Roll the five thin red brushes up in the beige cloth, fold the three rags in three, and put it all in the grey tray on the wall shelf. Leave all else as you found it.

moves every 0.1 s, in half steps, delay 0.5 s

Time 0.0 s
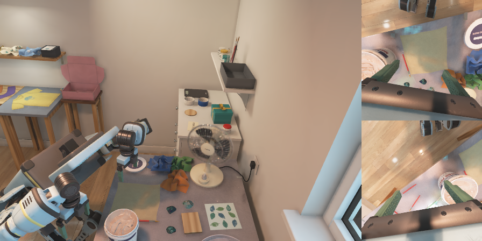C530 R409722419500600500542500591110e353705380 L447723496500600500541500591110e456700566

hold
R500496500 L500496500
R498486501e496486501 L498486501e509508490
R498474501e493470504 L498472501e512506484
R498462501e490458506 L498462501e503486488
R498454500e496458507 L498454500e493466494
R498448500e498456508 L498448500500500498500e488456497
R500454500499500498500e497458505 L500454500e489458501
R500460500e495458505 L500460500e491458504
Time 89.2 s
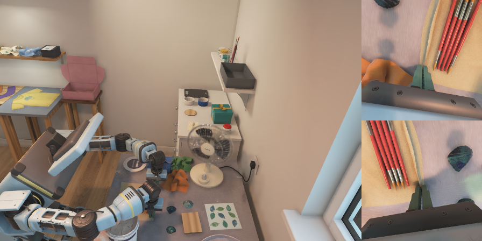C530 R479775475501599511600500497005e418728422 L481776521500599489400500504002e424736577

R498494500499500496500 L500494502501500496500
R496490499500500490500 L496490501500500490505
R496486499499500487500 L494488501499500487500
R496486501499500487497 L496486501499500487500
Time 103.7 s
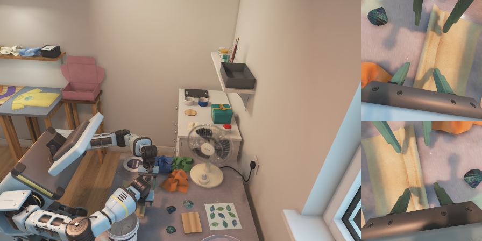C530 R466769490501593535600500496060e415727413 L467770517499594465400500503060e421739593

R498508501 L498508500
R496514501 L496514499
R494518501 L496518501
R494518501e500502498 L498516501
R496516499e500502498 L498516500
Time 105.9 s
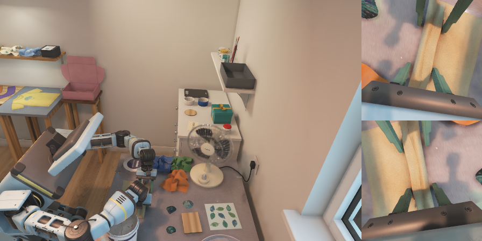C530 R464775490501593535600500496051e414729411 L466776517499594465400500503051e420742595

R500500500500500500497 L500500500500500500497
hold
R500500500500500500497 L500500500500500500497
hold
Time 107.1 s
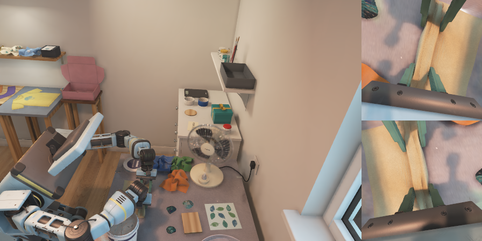C530 R464775490501593536600500496034e414729411 L466776517499594465400500503035e420742595

hold
hold
hold
R500504500500498502495 L500502500500500500495
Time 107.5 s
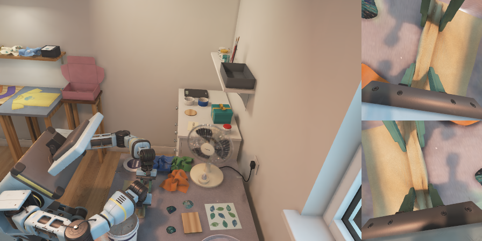C530 R464775490502593536600500496034e414729411 L466776517499594465400500503034e420742595

L500504500
R500506500498500500495
hold
L502506499
hold
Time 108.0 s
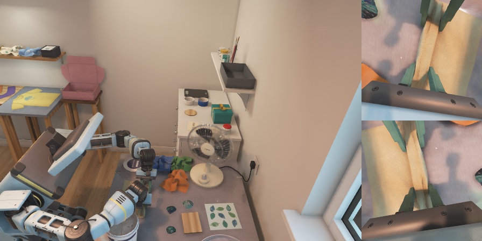C530 R464775490501593536600500496033e414729411 L466776517499594465400500504033e420742595

hold
hold
hold
hold
hold
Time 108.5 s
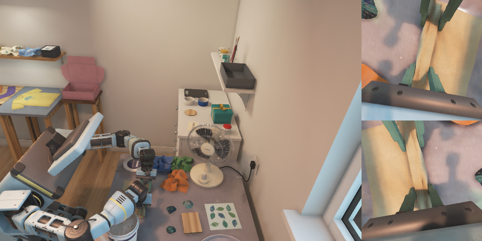C530 R464775490502594535600500496033e414729411 L466776517499594465400500504033e420742595

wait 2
Re500490502
Re497472503
Re495462505
Re492456506
Re494458509
Re493458513 Le500500500
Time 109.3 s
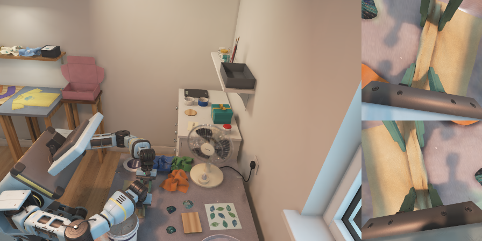C530 R464775490502594535600500496033e414728411 L466776517499593465400500504033e420742595

Re492458515
Re493466513
R500504500
hold
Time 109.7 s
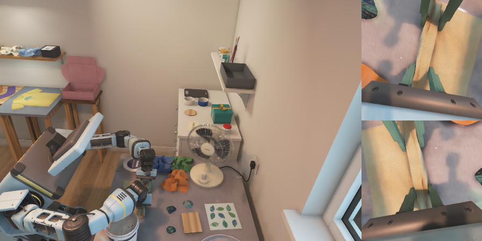C530 R464775490502594535600500496033e413720412 L466776517499593464400500504033e420742595

hold
R498502500 L500502500
R498498500500498498500 L500498500500498498500
R500494500499500487500 L502494500501498486500
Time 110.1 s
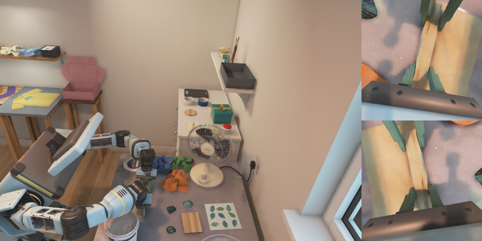C530 R464775490502594535600500496033e411713414 L466776517499593464400500504033e420742595

R500490500498500473500e485488476 L502492500501498471500
R498488500498498465500e483494467 L502490500498498465500
R498490500498498465500e484500465 L502492500498500465500
R498490501500498465500e485502468 L502492500498500465500
R498490501500498465500e486502472 L500492502498498465500
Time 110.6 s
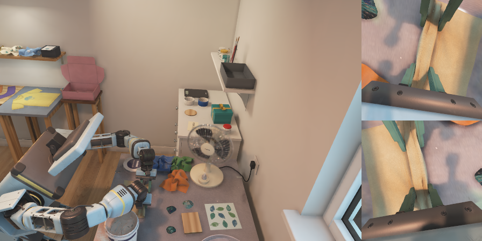C530 R464775490505594535600496496033e411712413 L466775517502594465400504504033e420742596

R496492501498498465500e490508475 L500492500498498465500
R496492501498498467500e493514478 L502494500498500465500
R495492503500498467500e495520478 L502494500498500465500
R495494503500498465500e497526479 L500494500498498465500
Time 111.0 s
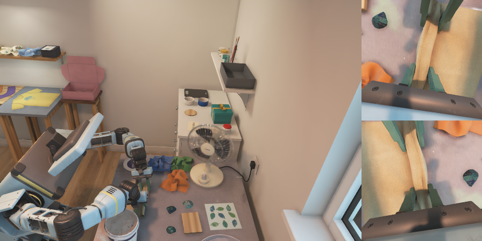C530 R464773490529590534595470496033e407711407 L466773517526590464404529504033e417741603

R495494503498498465500 L500494500498498465500
R496494501498498465500 L500494500498500465500
R495496503498498465500 L500494500498500465500
R496496501498498465500 L500494500498500465500
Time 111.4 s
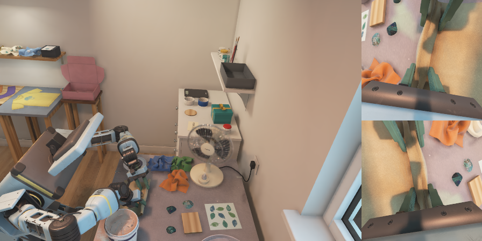C530 R464771489551580533585447496033e405714402 L465772517548579463415553503033e414742608

R496496501498496465500 L498494500498500465500
R495498503497496468500 L498496500498500467500
R497500503499498479500e504516499 L500498498499500479500
R500500502 L500500498500500492500
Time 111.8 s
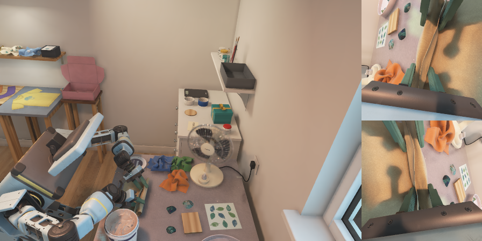C530 R463770490570564532568427497033e405718399 L465771517567564463432573503033e412745612

L500498498
L500500498
hold
R500500502 L500500498498500500500
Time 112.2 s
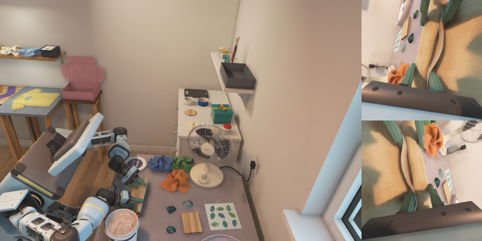C530 R463769490582547532550414498033e406724398 L464770517579548462449586502033e411750614

R498496501499498496500 L500496498499500494500
R498494501499498489500 L500492498499500489500
R498492501499498487500 L500490498499500487500
R498492501499500487500 L500490498499500485500
R498496501500500492500
hold
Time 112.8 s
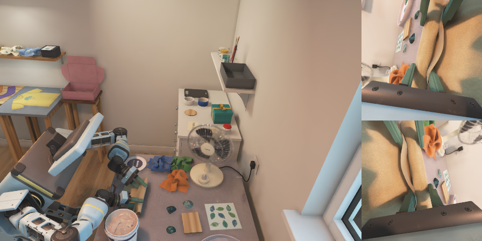C530 R463769490583546532549413498033e406724398 L464770517580547462450587502033e411751614

R500500502500498500500 L500500498498500500505
hold
hold
hold
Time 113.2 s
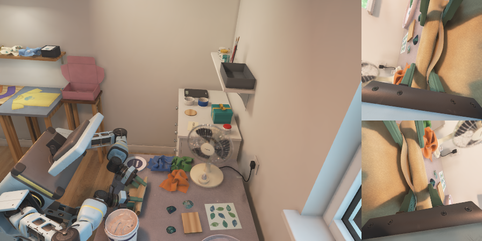C530 R462767489587539532541409498033e407726398 L464768517584539462459591502033e410752614

L500498498500500500510
hold
R500502502500500500505
R502500499500500500505
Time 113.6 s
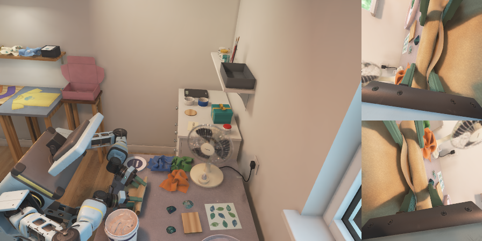C530 R462767490587538532541409498033e407725398 L464768517584538462459591501033e410752614

R502500499500500500505
R500500498500500500505
R500500500
L500500500
hold
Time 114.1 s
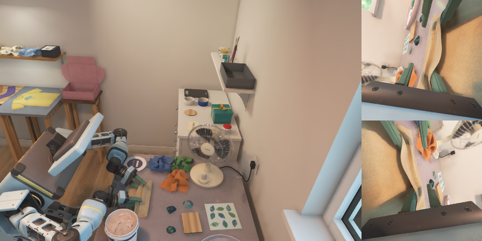C530 R462767490587538532541409498023e407726398 L464768517584538462460591502043e410752614

R502500500500500502497 L502500500500500502497
R506504499499500504500 L506504499501500504500
R506504499501500506497 L506504499501500506497
L504504499
R502500500500500502497 L502500499500500502497
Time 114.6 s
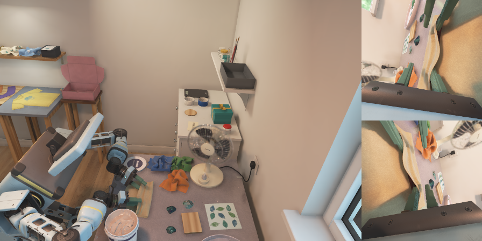C530 R462767490587538533541409498018e407726398 L464768517584538462459591501043e410752614

L500500500
R500500500500500500497 L500500500500500500497
hold
R500500500500500500497 L500500500500500500497
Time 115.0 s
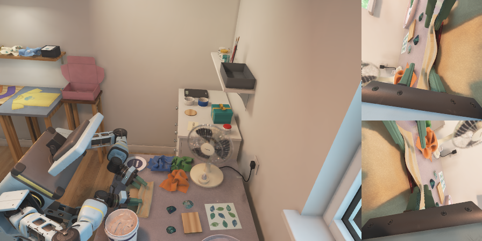C530 R463768490585541533544410498012e407725398 L465768517583541462457590501037e411752613

hold
L500500500500500500497
R500500500500500500507
L500500500500500500497
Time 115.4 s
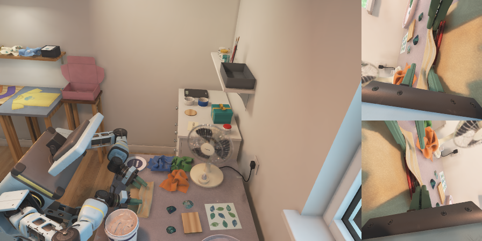C530 R463768490585541532544410499002e407725398 L465768517583541462456590501031e411752613

hold
L500500500500500500497
hold
L500500500500500500497
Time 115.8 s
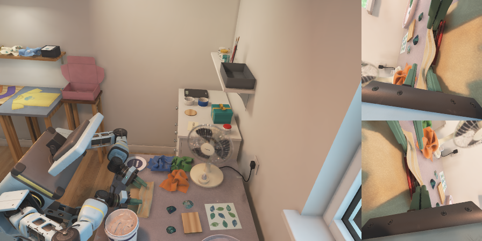C530 R463768490585541532544410499002e407725398 L465768517583541462456590501025e411752613

hold
L500500500500500500497
hold
L500500500500500500497
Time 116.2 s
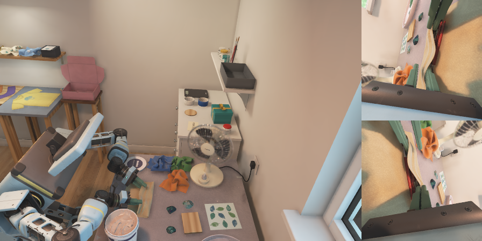C530 R463768490585541532544410499002e407725398 L465768517583541462456590501019e411752613

hold
L500500500500500500497
hold
L500500500500500500497
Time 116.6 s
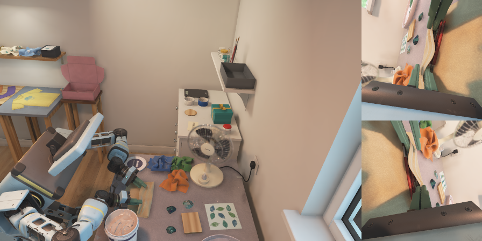C530 R463768490585541532544410499002e407725398 L465768517583541462456590501013e411752613

hold
hold
hold
hold
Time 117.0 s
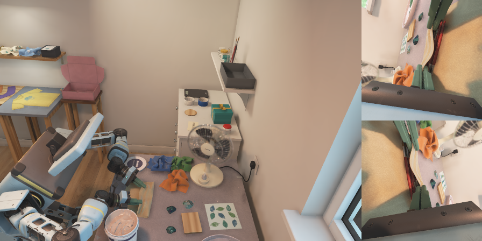C530 R463768490585541532544410499002e407725398 L465768517583541462456590501003e411752613

R506494499 L506494499500500500507
R513490499 L513490499
R515486499 L515486499
R515486499 L515486499
R515486499 L515486499
R515488499 L515488499
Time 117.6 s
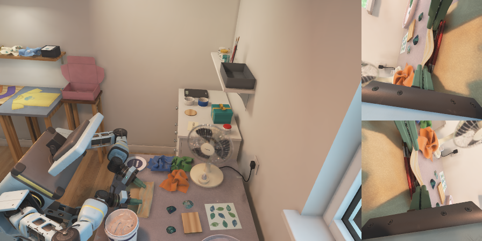C530 R463767490585541532544410499002e407725398 L465768517583541462456590501002e411752613

R515486499 L515486499
R513486499 L512486501
R508492500 L508492500
hold
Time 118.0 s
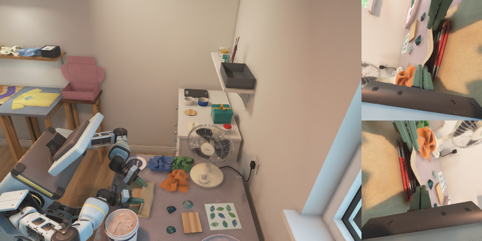C530 R466765490585541532544410499002e406723398 L468765516583541462456590501002e411750613

hold
hold
hold
R498512501500500510500e501490504 L497512503501500511500
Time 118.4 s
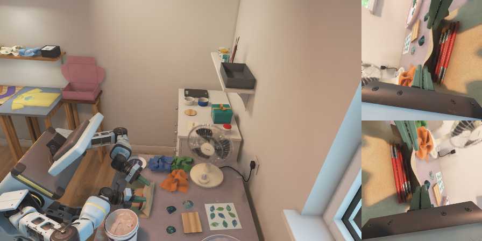C530 R469762489585541532544410499002e406722398 L471763516583541462456590501002e412749612

R495524503501500521500e502486507 L495522505501500521500
R493524502501500521500 L493524502501500521500
R492522500501500515500 L492522500501500515500
R489520501500500510500 L490520500500500510500
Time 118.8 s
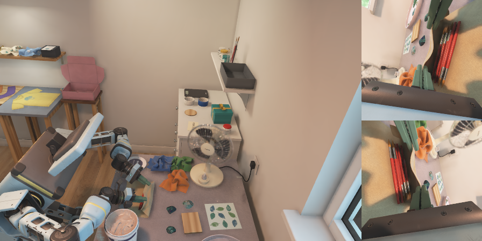C530 R469762490585541532544410499002e406722398 L471763516583541462456590501002e412749612

R489518501500500510500 L489518501500500508500
R494512501 L493512502501500506500
R498504500
hold
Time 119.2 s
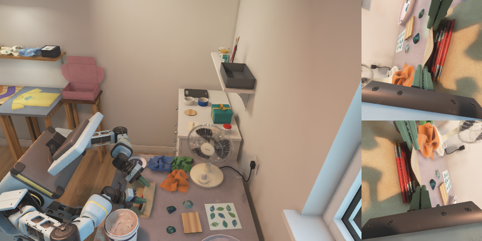C530 R468766490579552533555417498002e406720399 L470767517577552462445583502002e412747612

hold
R500500500500500500510 L500500500500500500510
R500500500500500500509 L500500500500500500509
hold
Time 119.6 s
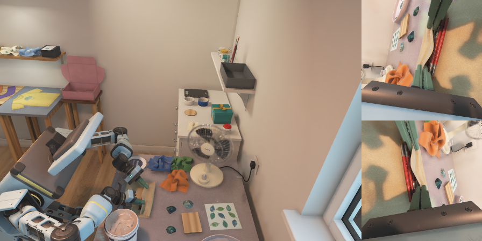C530 R467769490577555533559419498002e407721399 L469770517575555462441581502002e412748612

hold
hold
hold
hold
hold
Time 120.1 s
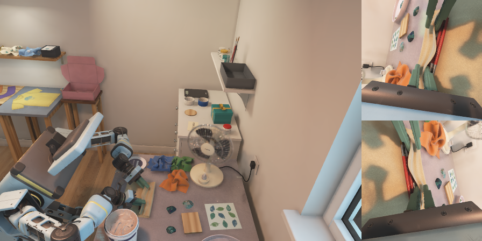C530 R467769490577555533559419498011e407721399 L469770517575555462441581502011e412748612

R490492500500500502500 L490494500500500502500
R479486501501500504500 L480486499501500504500
R473482502501500504500 L473482500501500504500
R475486500501500506500 L475484502501500506500
R482492500500500516500 L481492502500500516500
R488498499500502525500e500496498 L487498501502500525500e507476496
R490500500501500531500 L490502500501500531500e508474492
R490504500502500533500 L488504499500500533500
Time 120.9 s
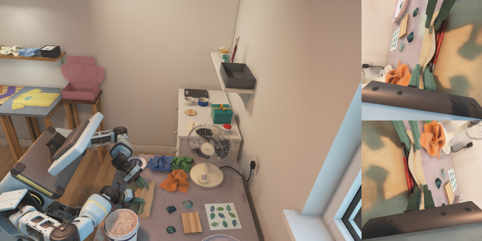C530 R464767490576557533560420498011e405719399 L466768517574556463440580502011e412746612

R489498501503500532500 L487500501501500531500
R487502503501500531500 L487500501503500532500
R487502501501500531500 L488500499503500532500
R490502500501500531500 L487502501503500532500
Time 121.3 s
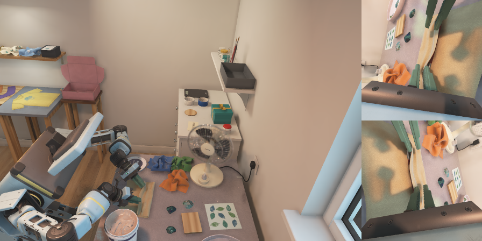C530 R460766490567566532571429498011e405717398 L462767517565566463430571503011e413742612

R492508500500500533500 L492508500500500533500
R496514501502500535500 L496514501500500535500
R498516500502500535500 L498518501502500535500
R496516499502500535500 L498516500502500535500
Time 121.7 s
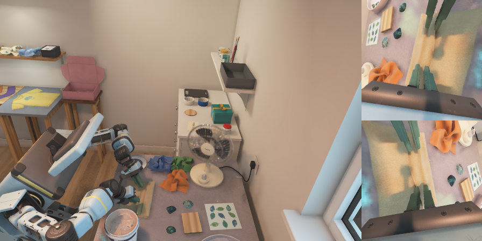C530 R457766491550580533585448497011e405716400 L459767517548580464415552503011e414739609

R496516499502502533500 L496514499502500533500
R498514500501502531500e515510522 L496512499501500531500
R498508500499500520500 L498508500501500521500
hold
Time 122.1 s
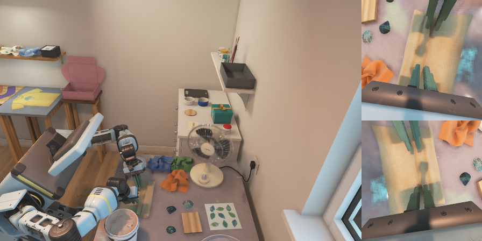C530 R456768491528590534596471497011e407718403 L458769518526589464404529503011e416740606

hold
R500500500
L500500502
R494504501 L494504501
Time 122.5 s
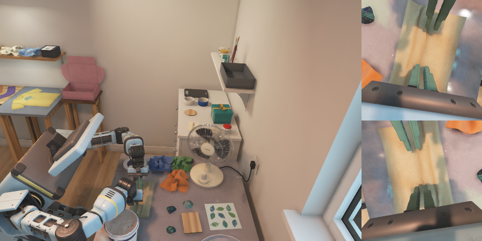C530 R455771490506594535600494496011e410721406 L457771517504593464400506503011e418740601

R489506501 L490506500
R487508501500500498500 L487508501500500498500
R487508501 L487508501
R490510500 L492510500
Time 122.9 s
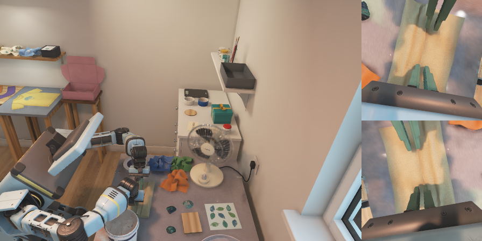C530 R455771490505594535600496497011e410721407 L457772517503594465400504503011e418740601

R496510499 L496510499
R500512500 L500512500
R500510500 L500510500
R500506500 L500506500
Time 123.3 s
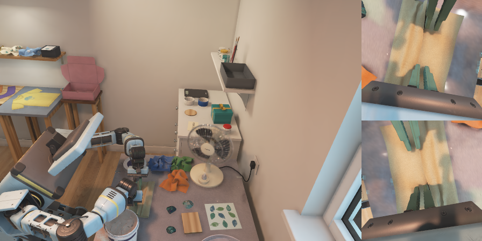C530 R452773491506594535600495497011e410721405 L454773518504594465400505503011e417741602

hold
hold
R500502500500500502525 L500502500500500502525
hold
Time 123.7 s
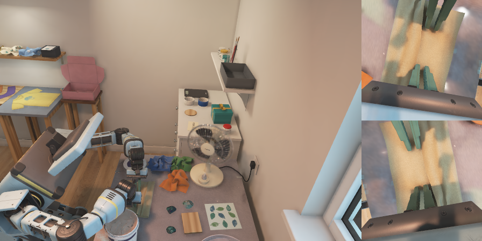C530 R452775491506594535600495497011e410722405 L454776517504594465400505503011e417743603

R500502500501500502500 L500502500500500502500
hold
hold
hold
hold
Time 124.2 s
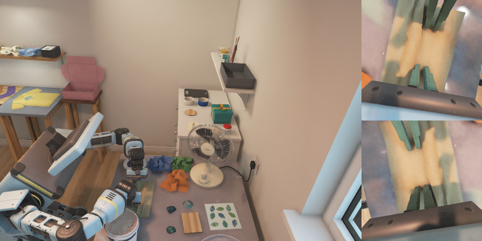C530 R452775491506594535600495497021e410722405 L454776518503594465400505503023e417743603

hold
R500502500498500501528 L500504500502500500528
L500504500501500502500
hold
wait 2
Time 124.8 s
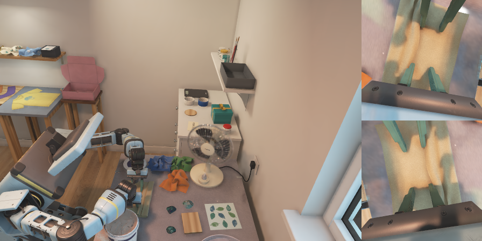C530 R452775491505593535600496497036e410723405 L454776518503593465400504503036e417743603

hold
hold
R500504500500500500526 L500504500500500500527
hold
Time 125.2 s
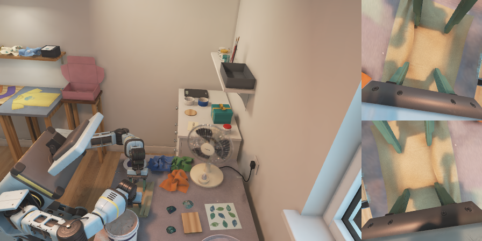C530 R452775491504594535600497497064e410722405 L454776518502594465400503503063e418743602

R500504500500500502500
L500504500
hold
hold
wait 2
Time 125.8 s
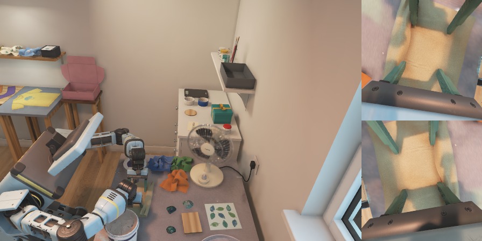C530 R452775491504594535600497497089e410723406 L454775518501594465400503503090e418743602

hold
L500504500500500500500
hold
hold
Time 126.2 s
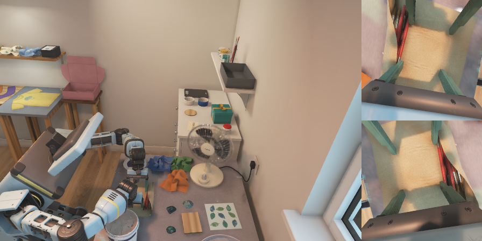C530 R452775491503594535600498497089e410723406 L454776518501594465400502503090e418743602

hold
hold
hold
hold
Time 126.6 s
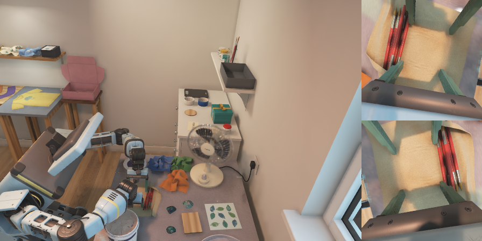C530 R452775491503594535600498497089e410723406 L454776518501594465400502503090e418743602

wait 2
R500490500500500500500 L500490500
R500478500 L498478500501500502500
R498468500501500502500 L498468500
R498470500 L498470500500500502500
R500482500 L500482500500500502500
L500494500
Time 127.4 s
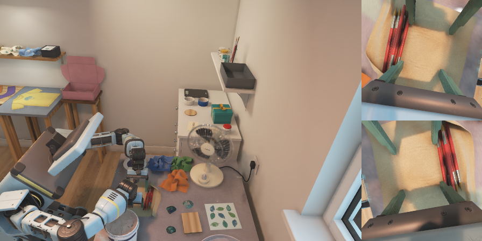C530 R452775491503594535600498497090e410722406 L454775518501594465400502503090e418742602

R500500500
hold
R502498499500500500497 L504500499500500500497
R523496489498500501500 L524498494502500500500
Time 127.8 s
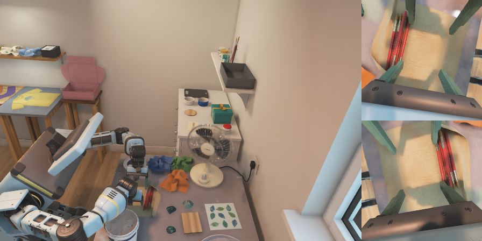C530 R452769491501594535600500497090e410720406 L453770517499594465400500503090e418740601

R545494478496500501497 L549494485504500501497
R556494473494500501500 L561494480504500499500
R557494471494500499497 L561494480504500499497
R554496474494500499500 L558494483504500499500
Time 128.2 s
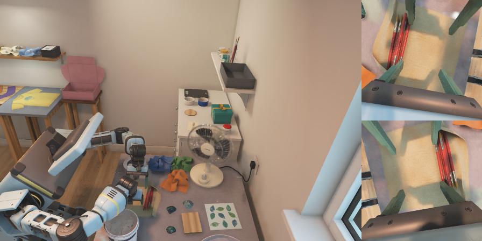C530 R452768491501594535600500497087e410720406 L454769517499594465400500503087e418740601

R549500475494500501497e512496528 L555498485504500499497
R544504480 L551504486
R541508485498500500497 L544508488502500499497
R536512488 L537510491502500499500
